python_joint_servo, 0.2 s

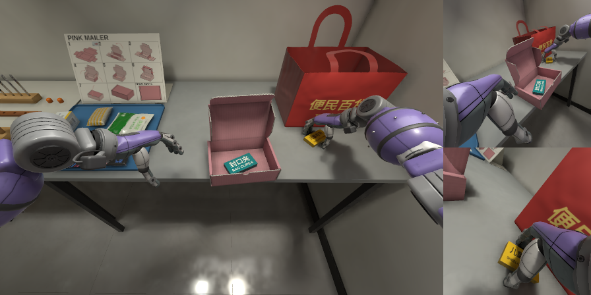R joints 83 38 -40 41 79 -56 -46, 657 -371 775, 0 0 -100, 88 48 0, 74, tips 15 2 125, 21 91 126, 4 91 125, -13 92 122. L joints 51 61 -26 133 64 -60 34, 429 135 911, -6 -35 -94, -91 40 -9, 85, tips 15 3 124, 21 -97 126, 4 -97 125, -13 -97 122. Torso joints 388. Base. Head 0 49. Camera 178 0 1265, 66 0 -75, 0 -100 0
right.servo_j([1.454, 0.665, -0.692, 0.707, 1.381, -0.978, -0.808])
right.gripper.move(0.074)
right.move_thumb(0.015, 0.002, 0.125)
right.move_index(0.021, 0.091, 0.126)
right.move_middle(0.004, 0.091, 0.125)
right.move_ring(-0.013, 0.092, 0.122)
left.servo_j([0.887, 1.066, -0.455, 2.316, 1.120, -1.055, 0.592])
left.gripper.move(0.085)
left.move_thumb(0.015, 0.003, 0.124)
left.move_index(0.021, -0.097, 0.126)
left.move_middle(0.004, -0.097, 0.125)
left.move_ring(-0.013, -0.097, 0.122)
torso.move(0.388)
base.move(0.000, 0.000, 0.000)
head.move(-0.001, 0.849)

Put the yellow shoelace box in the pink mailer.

right.gripper.move(0.070)
right.move_thumb(0.015, 0.005, 0.125)
right.move_index(0.021, 0.088, 0.126)
right.move_middle(0.004, 0.087, 0.125)
right.move_ring(-0.013, 0.089, 0.122)
